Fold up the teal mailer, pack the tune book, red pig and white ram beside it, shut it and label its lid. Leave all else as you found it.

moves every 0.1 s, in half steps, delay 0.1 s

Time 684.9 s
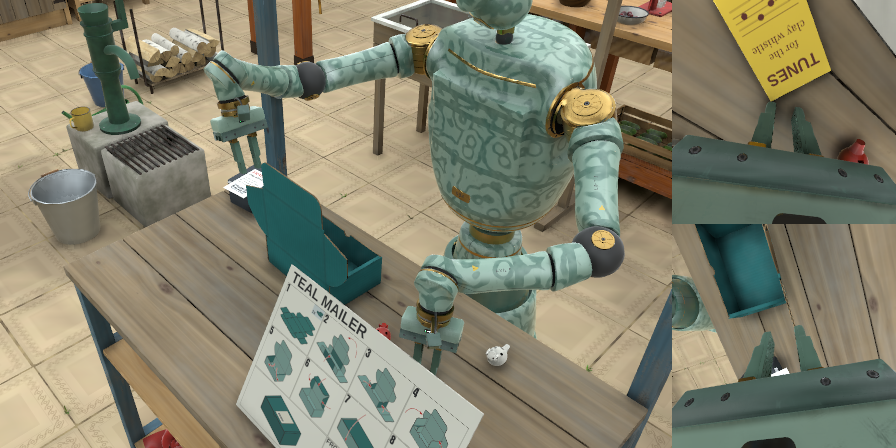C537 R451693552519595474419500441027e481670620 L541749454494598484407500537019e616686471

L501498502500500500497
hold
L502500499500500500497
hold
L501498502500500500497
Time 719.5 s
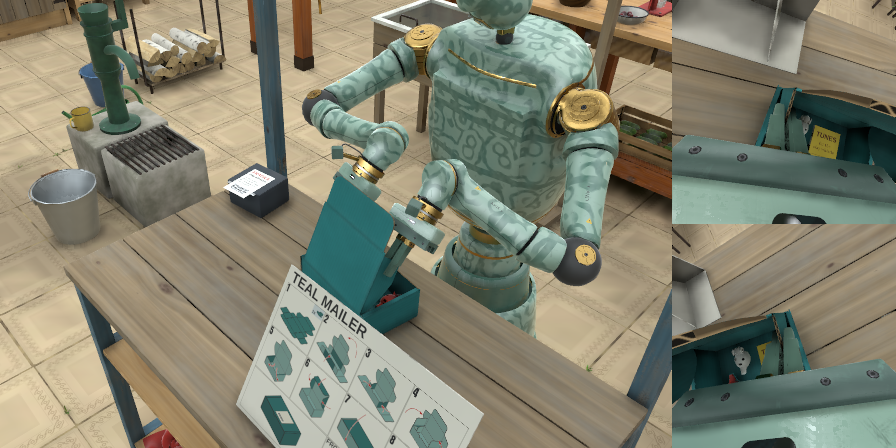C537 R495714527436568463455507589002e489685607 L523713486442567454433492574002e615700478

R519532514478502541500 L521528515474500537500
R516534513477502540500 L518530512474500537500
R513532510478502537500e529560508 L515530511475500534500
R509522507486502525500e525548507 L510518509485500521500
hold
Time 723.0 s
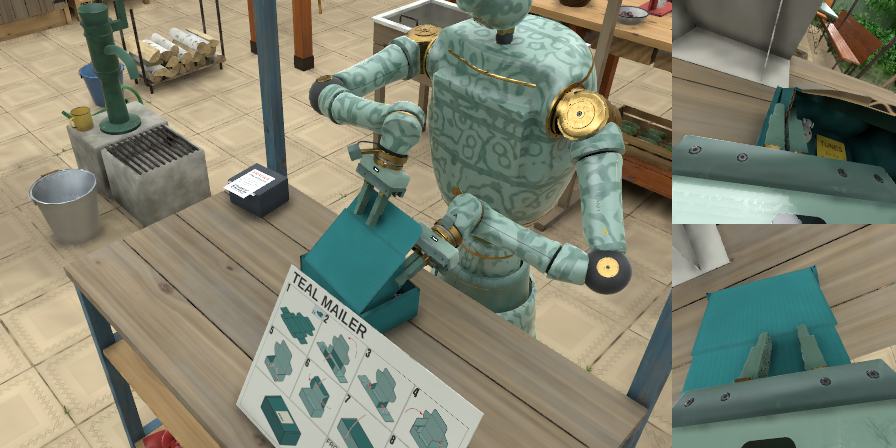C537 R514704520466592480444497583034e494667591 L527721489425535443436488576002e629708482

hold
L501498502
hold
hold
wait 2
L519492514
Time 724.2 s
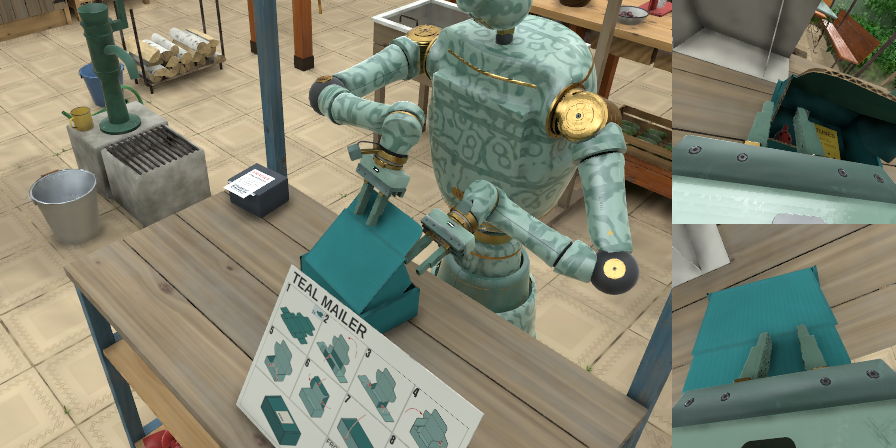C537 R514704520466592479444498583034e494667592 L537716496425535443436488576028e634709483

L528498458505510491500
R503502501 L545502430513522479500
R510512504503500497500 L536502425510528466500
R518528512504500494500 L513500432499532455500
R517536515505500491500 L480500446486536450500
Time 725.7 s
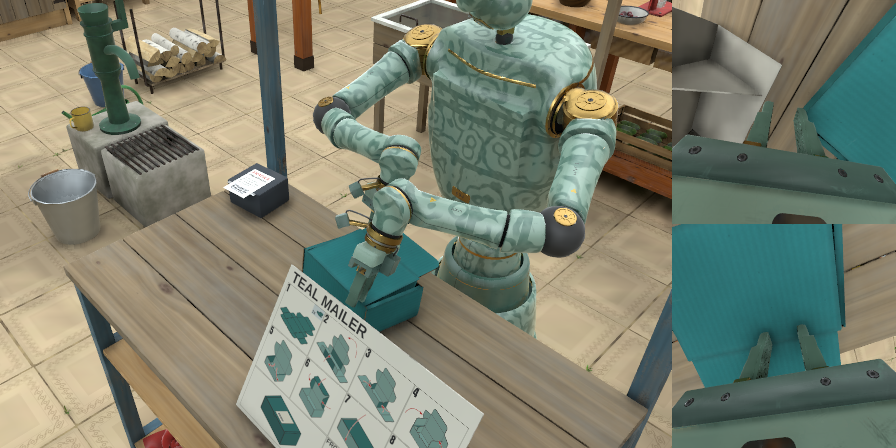C537 R521725525480597489443498582034e496681594 L501720476467591477556539573028e590676477

L403524544491544482500
L424542542495532487500
L451562538497518493500
R502500499 L474576530497508499500
L485580528
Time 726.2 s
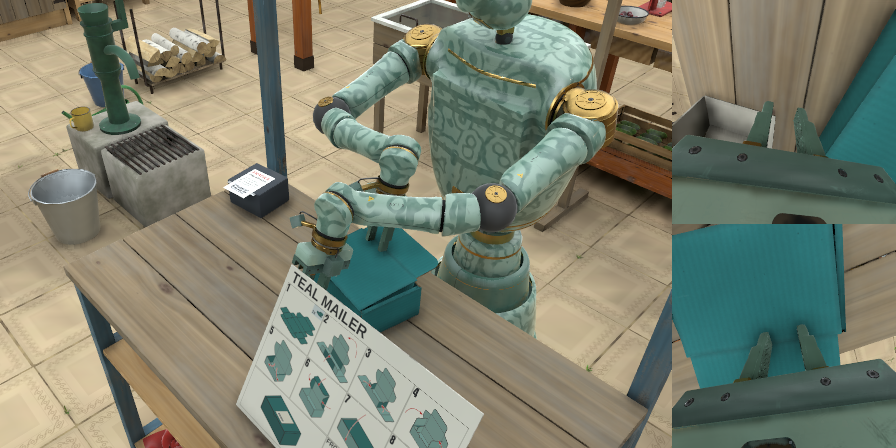C537 R521725525480597489443498582034e496681594 L483733486472594481577534554028e570679495

L494554518
L499520507
hold
hold
R501500502500500500536 L507506523500506500486
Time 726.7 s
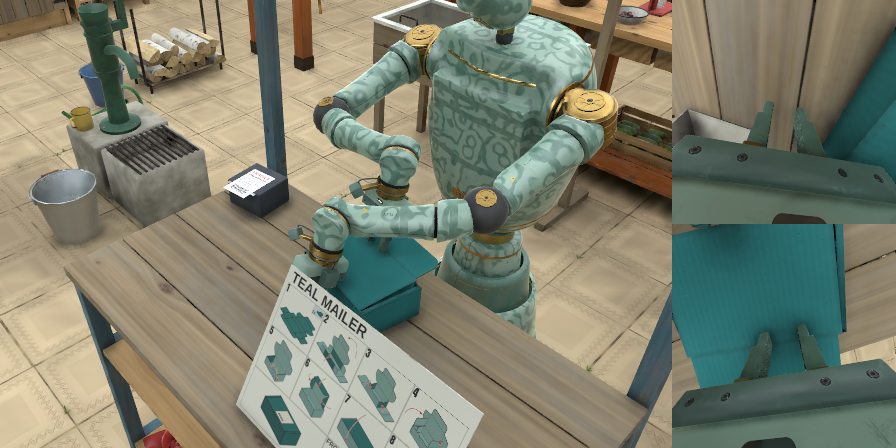C537 R521725525480597489443498582034e496681594 L482741488471594480577535554028e570682498

L514510544500512500500
L516512534
R505498502500502500500 L516514517
R529490512502504499500 L512512508
R556484520501506497500 L506506504500502500500
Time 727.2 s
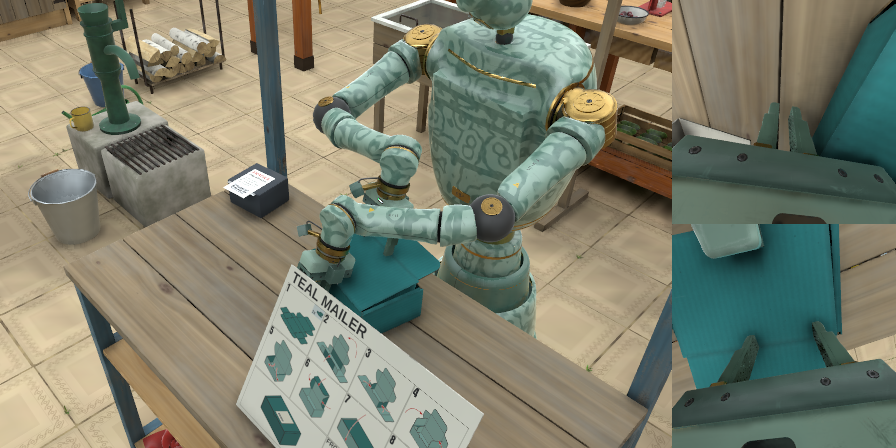C537 R523725526480597490445498583070e496680593 L485744495470594482580535550014e573686496

R567500527501508497500 L503502503
R563520526501508497500e514504486
R542530517e512520493
R518532508502500499500e509526501
R503534503e509528505
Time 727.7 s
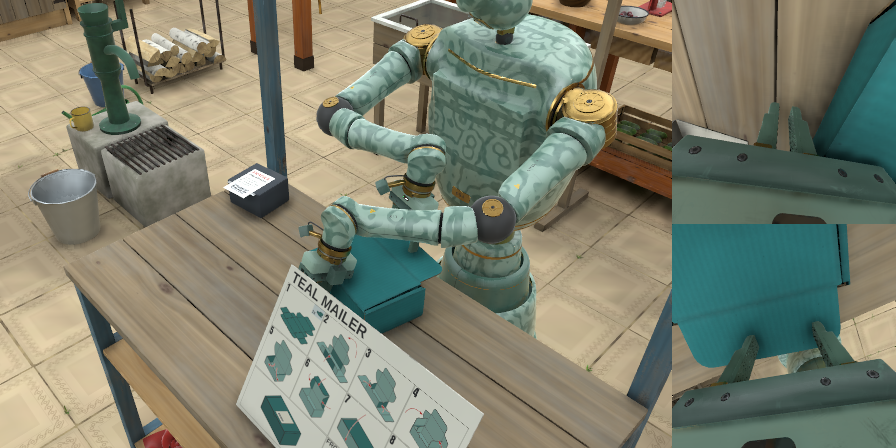C537 R536729531481598491449498586070e499681590 L486744496471594482580534549014e573686495

R496536500e507530508
R490534496
R484532493
R482528492
R486526493
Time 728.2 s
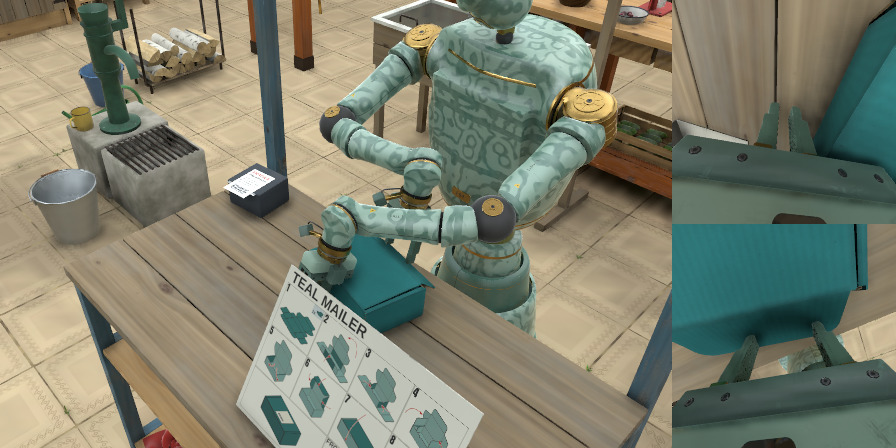C537 R534736530482598490448499586069e500687592 L486744496471594482580534549014e573686496

R500534496
R515542500
R522544502
R524530505
R514516503
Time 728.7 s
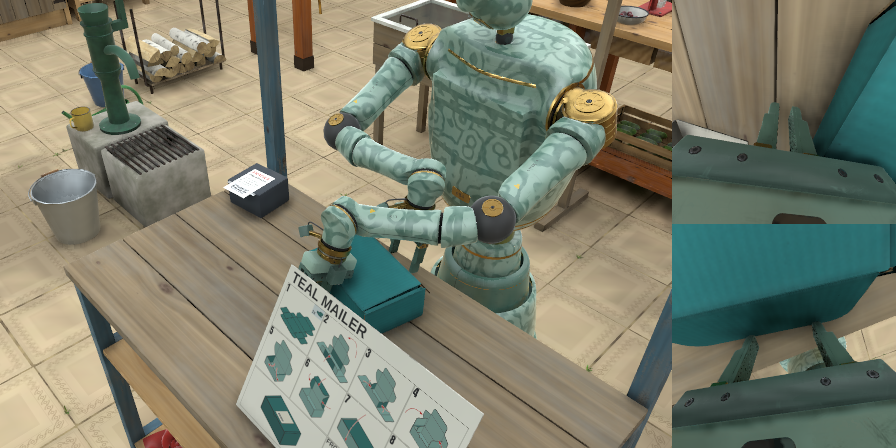C537 R538743530482598491448498586070e503691592 L486744496471594482580534549014e573686496

R504506500
L500500500
hold
R497498499
R492492497 L503494503502500499500
R487482495 L506486504503500497500
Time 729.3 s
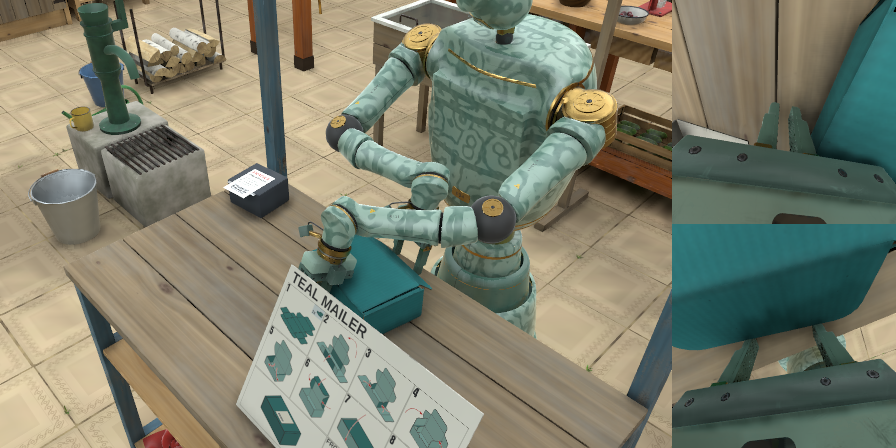C537 R539744530482598492448498586070e503691591 L486744496471594482580534549013e573686495

R481466491 L511482506505500491500
R477452486e489474494 L512480508507500486500
R474446485e489470494 L512482508509500485500
R472446484 L510484509507500486500
R468456481501500497500 L509486505506500489500
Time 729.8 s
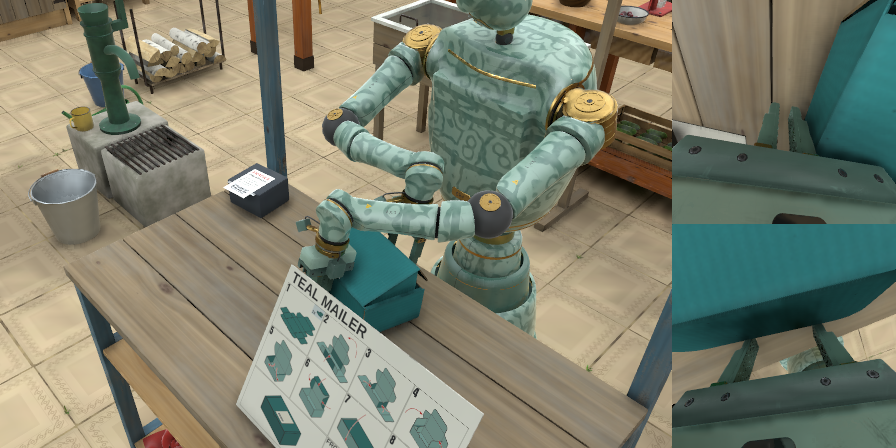C537 R535734527482598492448498586070e501686590 L488740497480597488583524551014e571683496

R466470481504500494500 L506488504506500493500
R466484480505500491500 L503494503503500497500
R466494481505500491500
R478500488502502495500 L501500502499500503500
R490500496 L500502500496500506500
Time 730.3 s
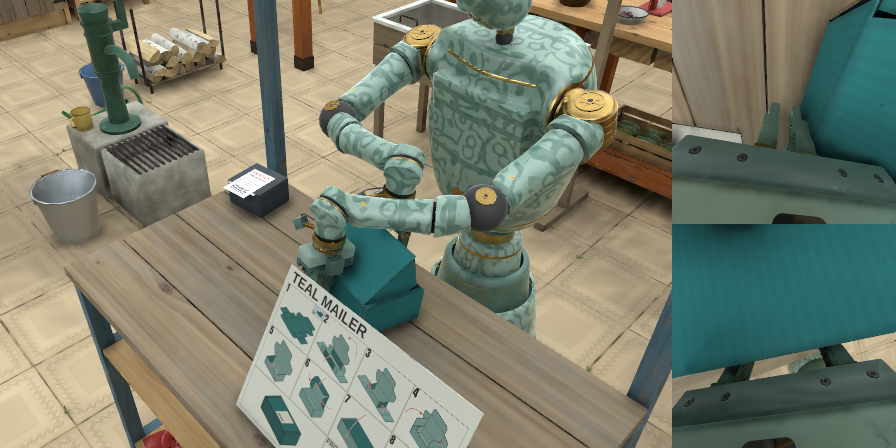C537 R525728522489599496448497585070e500681589 L489738498486599492584517552014e569681498

R497500499 L497508497493500509500
L494510496492500512500
R500500500500500500500 L494510496494500511500
L495516498494500511500
L494518496494500511500
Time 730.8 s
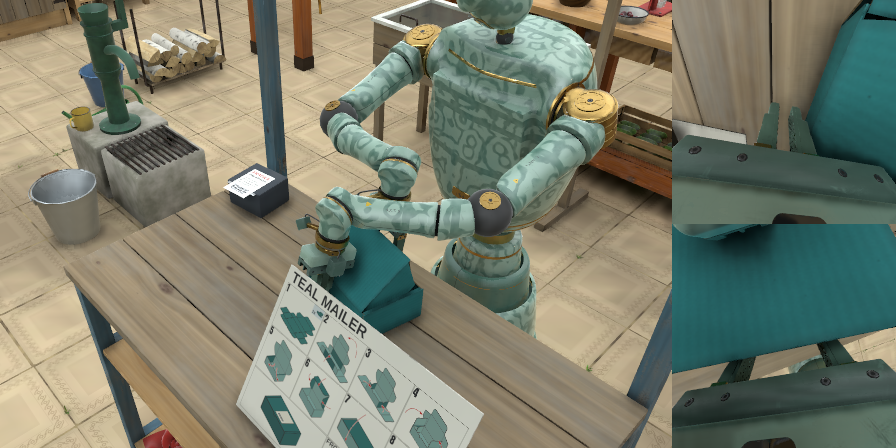C537 R525728522489599496448497585070e500682589 L488740497478597487582526551014e571683496

R500498500 L494520496494500511500e511508491
hold
hold
L500506500
hold
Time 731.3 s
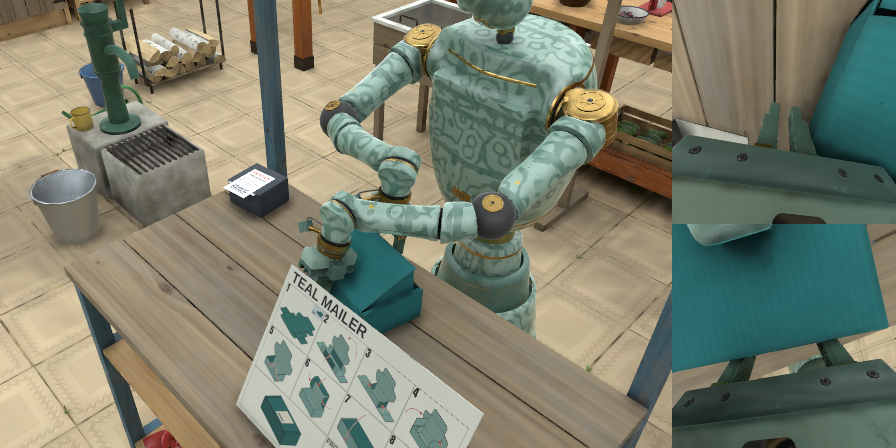C537 R525728522489599496448498586070e500682589 L487742496474595484581531550014e572684495

R500498500
R511492506498500505500 L497510499498500505500
R521482515495500509500 L497514497496500506500
R516462524493500509500e485476506 L499514498
R503452529493500509500e479466511 L499514498498498505500
R474464521496500510500e475474519
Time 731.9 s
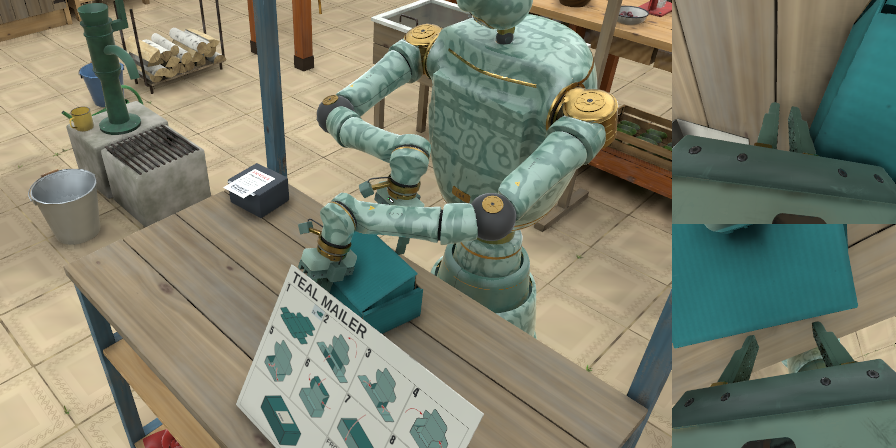C537 R528721526482598491448498586070e497676591 L486743496472594483580533550013e573684495

R451490513497500508500 L500510500499500503500
R458520504497500508500 L497506499
R478542500497500508500 L495502498499500503500
R493542499 L497496499500500500500
R496534500 L503492501502500499500
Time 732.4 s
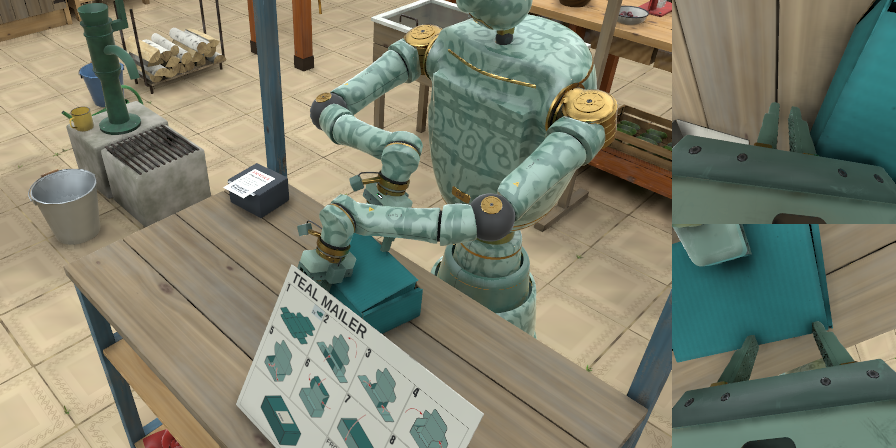C537 R520726528476596488448498586070e495681595 L485743496472595483581532550014e572684496

R498526501 L503490503501500497500
R501516502 L503492501501500497500
R501510502 L503496501502500499500
L502500499
hold
